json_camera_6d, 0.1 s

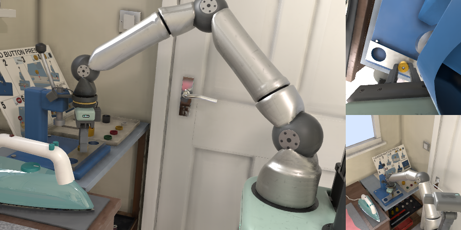R -259 88 1016, -10 95 28, -31 -30 90, 28. Base. Camera 445, 11 -96 -28
{"arm": {"position": [-0.259, 0.088, 1.016], "rotation": [-0.946, -0.008, -0.325, -0.308, -0.298, 0.903], "gripper": 0.028}, "base": [0.000, 0.000, 0.000]}

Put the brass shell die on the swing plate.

{"arm": {"position": [-0.259, 0.088, 1.016], "rotation": [-0.976, -0.043, -0.213, -0.191, -0.295, 0.936], "gripper": 0.000}, "base": [0.000, 0.000, 0.000]}
